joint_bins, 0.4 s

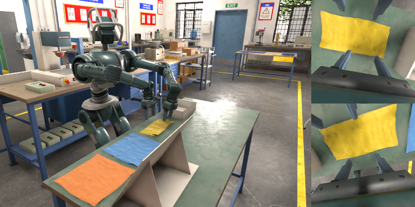R joints 95 14 -114 103 -96 67 -90, 403 -10 68, 9 0 -100, 1 -100 0, 70. L joints 84 6 -100 57 99 -85 -129, 515 25 71, -20 0 -98, -1 100 0, 70. Torso joints 400. Base. Camera 1123 -1104 621, -50 80 -33, 85 53 1

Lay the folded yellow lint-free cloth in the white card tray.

125 115 131 117 130 130 130 162 128 128 128 128 128 128 128 162 128 128 110 128
